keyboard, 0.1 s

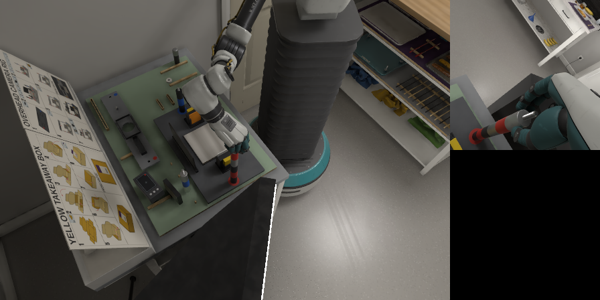R 22 876 558, 0 100 0, 86 0 -51, 21, tips 15 28 125, 24 65 126, 6 64 126, -10 40 66, -21 39 59. Base. Camera 1948, -1 85 53, 100 1 0

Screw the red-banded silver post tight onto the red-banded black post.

> e3 x16 middle 0 0 -1
